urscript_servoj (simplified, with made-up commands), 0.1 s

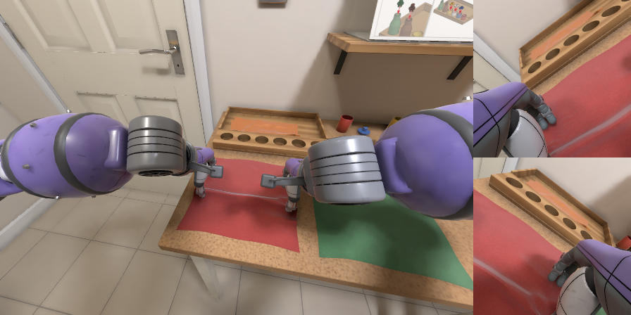R joints 139 40 -108 135 -127 82 -78, 468 -79 23, 0 0 -100, 100 -2 0, 53, tips 15 13 124, 21 81 125, 4 81 125, -12 82 121. L joints 110 52 -77 135 47 -90 78, 478 127 23, 0 0 -100, -100 2 0, 54, tips 15 -12 124, 21 -81 125, 4 -81 126, -13 -81 122. Torso joints 252. Base. Head 8 42. Camera 214 12 360, 74 10 -67, 14 -99 0
right: servoj([2.4306, 0.7022, -1.8833, 2.3494, -2.2238, 1.4241, -1.3698])
right: rq_move(113)
right: set_thumb([0.015, 0.013, 0.124])
right: set_index([0.021, 0.081, 0.125])
right: set_middle([0.004, 0.081, 0.125])
right: set_ring([-0.012, 0.082, 0.121])
left: servoj([1.9266, 0.9141, -1.3373, 2.3627, 0.8141, -1.5732, 1.3585])
left: rq_move(112)
left: set_thumb([0.015, -0.012, 0.124])
left: set_index([0.021, -0.081, 0.125])
left: set_middle([0.004, -0.081, 0.126])
left: set_ring([-0.013, -0.081, 0.122])
set_torso([0.252])
set_base([0.000, 0.000, 0.0000])
set_head([0.1394, 0.7335])

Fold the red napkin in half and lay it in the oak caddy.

right: servoj([2.4168, 0.7001, -1.8918, 2.3461, -2.2439, 1.4202, -1.3647])
left: servoj([1.9141, 0.9157, -1.3439, 2.3614, 0.7968, -1.5639, 1.3590])
left: rq_move(111)
left: set_ring([-0.013, -0.082, 0.122])
